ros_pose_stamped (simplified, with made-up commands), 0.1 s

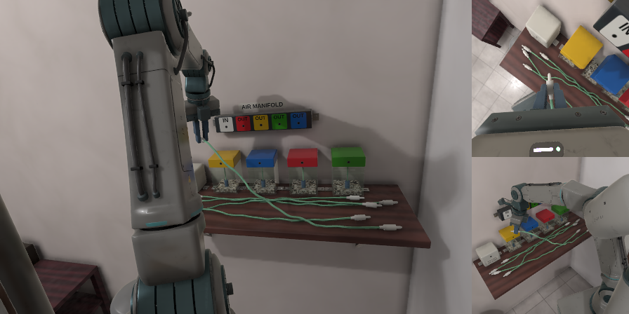R 467 330 247, 12 23 -97, 90 -44 1, 13. Camera -108 -260 459, 73 59 -33, 59 -80 -12
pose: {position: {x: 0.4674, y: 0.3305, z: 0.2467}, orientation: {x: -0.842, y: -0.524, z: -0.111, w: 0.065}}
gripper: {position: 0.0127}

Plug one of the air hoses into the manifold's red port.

pose: {position: {x: 0.4873, y: 0.3178, z: 0.2745}, orientation: {x: -0.882, y: -0.452, z: -0.122, w: 0.056}}
gripper: {position: 0.0000}
